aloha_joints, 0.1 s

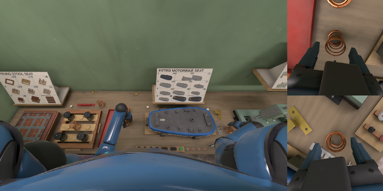R joints 67 26 54 8 -62 -25, 328 -730 91, 24 -24 -94, -71 -70 0, 76. L joints -13 -6 99 0 -93 12, 392 144 93, 0 0 -100, 0 -100 0, 76. Torso joints 816. Base. Head 0 58. Camera 99 0 947, 53 0 -85, 0 -100 0
[-0.221, -0.101, 1.728, 0.005, -1.625, 0.217, 0.81, 1.173, 0.455, 0.950, 0.146, -1.084, -0.429, 0.81, 0.816, 0.000, 0.000, 0.000, 0.001, 1.012]

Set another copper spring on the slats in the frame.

[-0.226, -0.096, 1.669, -0.003, -1.572, 0.222, 0.81, 1.166, 0.500, 0.823, 0.151, -1.001, -0.437, 0.81, 0.816, 0.000, 0.000, 0.000, 0.002, 1.012]
